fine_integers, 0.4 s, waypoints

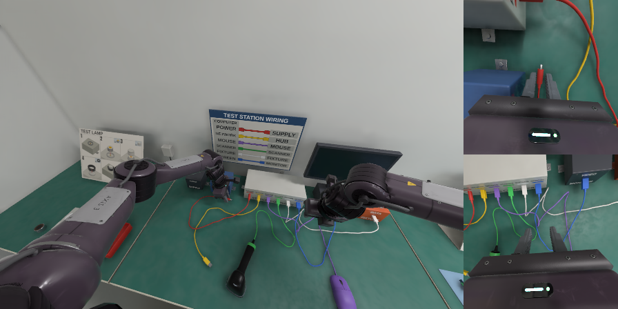R 493 -206 180, 35 0 -94, 0 -100 0, 36. L 608 152 17, 6 -21 -97, -100 2 -7, 18. Base. Camera 140 18 710, 76 17 -63, 22 -98 0
49344,-20605,18018,-30910,-19,-5572,3586,60799,15163,1659,21045,-21701,3021,1827,0,0,0

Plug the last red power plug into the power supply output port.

49383,-20636,17992,-30920,-21,-5562,3586,60836,15158,1597,21051,-21695,3012,27,-3,0,0
